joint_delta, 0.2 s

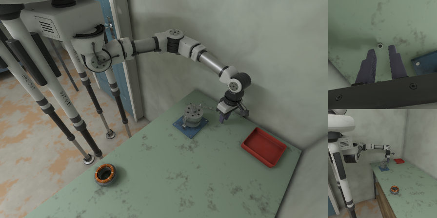R joints -55 91 98 82 90 82 5, 816 152 39, 3 2 -100, -52 -85 -3, 22. Torso joints 625. Base. Camera 751 -406 624, -29 61 -74, 90 44 1

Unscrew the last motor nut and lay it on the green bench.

R466532478581500497647500 B500500500
